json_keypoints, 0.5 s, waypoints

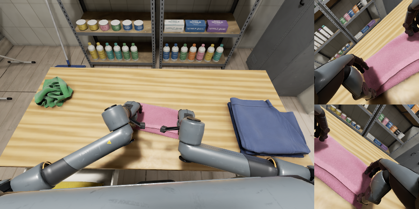R 396 -127 854, -1 1 -100, 97 -24 -1, 61, tips 17 8 124, 27 86 125, 6 86 125, -16 86 121. L 446 79 853, -2 -1 -100, -97 24 2, 61, tips 17 -8 124, 27 -86 125, 6 -85 125, -16 -86 121. Base. Head -3 58. Camera 119 -3 1486, 53 -3 -85, -5 -100 0
{"right": {"points": [397.3, -128.4, 974.4, 356.7, -117.8, 854.9, 435.5, -136.9, 853.9], "thumb": [16.9, 8.0, 123.7], "index": [27.1, 85.6, 124.6], "middle": [5.6, 85.6, 124.5], "ring": [-16.1, 86.0, 120.9]}, "left": {"points": [448.0, 79.6, 973.1, 406.7, 88.6, 853.7, 485.1, 69.0, 852.5], "thumb": [17.0, -8.2, 123.7], "index": [27.1, -85.5, 124.8], "middle": [5.6, -85.4, 124.8], "ring": [-16.0, -85.5, 121.2]}, "base": [0.0, 0.0, 0.000], "head": [-0.054, 1.011]}

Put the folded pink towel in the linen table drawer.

{"right": {"points": [402.6, -124.5, 964.4, 362.9, -113.2, 844.5, 441.7, -134.2, 844.2], "thumb": [17.0, 8.3, 123.7], "index": [26.9, 85.5, 124.6], "middle": [5.6, 85.3, 124.6], "ring": [-15.9, 86.3, 120.9]}, "left": {"points": [454.6, 81.2, 963.1, 414.7, 91.3, 843.2, 493.3, 69.5, 843.0], "thumb": [17.1, -8.3, 123.6], "index": [26.9, -85.4, 124.8], "middle": [5.6, -85.2, 124.8], "ring": [-15.8, -85.4, 121.2]}, "base": [0.2, 0.0, -0.001], "head": [-0.053, 1.009]}
